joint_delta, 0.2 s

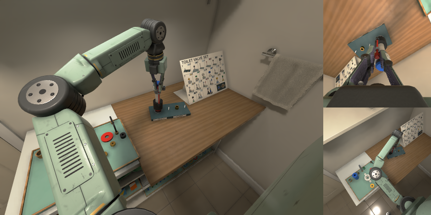R joints -14 112 76 84 73 96 -28, 697 -312 1027, 11 -12 -99, 73 68 -1, 13. Torso joints 604. Base. Camera 228 -44 1343, 65 -40 -64, -52 -85 0

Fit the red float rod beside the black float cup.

R499498502503501497499497
